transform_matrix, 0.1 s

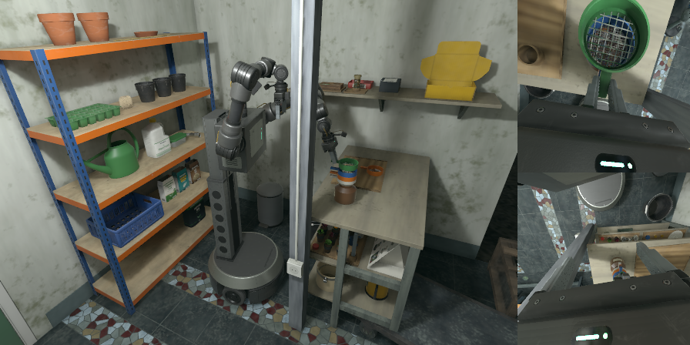R 285 -21 504, 0 0 -100, 0 100 0, 110. L 580 21 241, 34 -6 -94, -17 -99 0, 17. Base. Camera 691 -1516 969, -30 83 -47, 95 32 -4
right matrix: -1.000 0.000 0.000 0.285 0.000 1.000 0.001 -0.021 0.000 0.001 -1.000 0.504; gripper: 0.110
left matrix: 0.926 -0.169 0.338 0.580 -0.159 -0.986 -0.058 0.021 0.343 0.000 -0.939 0.241; gripper: 0.017
base: 0.000 0.000 0.000

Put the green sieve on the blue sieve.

right matrix: -1.000 0.000 0.000 0.285 0.000 1.000 0.001 -0.020 0.000 0.001 -1.000 0.504
left matrix: 0.925 -0.170 0.340 0.580 -0.160 -0.985 -0.060 0.022 0.345 0.001 -0.939 0.237; gripper: 0.000
